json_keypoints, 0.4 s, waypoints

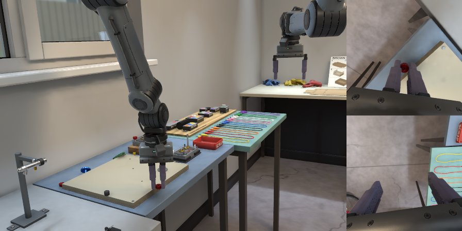R 507 -95 1099, 0 0 -100, 0 100 0, 94. L -52 225 845, -1 0 -100, -41 91 1, 17. Base. Camera -828 -188 1239, 89 40 -21, 40 -91 -6
{"right": {"points": [507.1, -95.4, 1219.2, 507.0, -152.4, 1099.2, 507.0, -38.4, 1099.2]}, "left": {"points": [-51.5, 225.1, 965.0, -60.1, 242.5, 845.1, -44.8, 208.4, 844.9]}, "base": [0.0, 0.0, 0.000]}

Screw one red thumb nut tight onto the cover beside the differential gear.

{"right": {"points": [507.6, -95.4, 1219.5, 507.6, -152.4, 1099.5, 507.6, -38.4, 1099.5]}, "left": {"points": [69.5, 259.0, 989.6, 60.5, 265.1, 869.7, 76.1, 252.5, 869.6]}, "base": [0.0, -0.1, 0.000]}
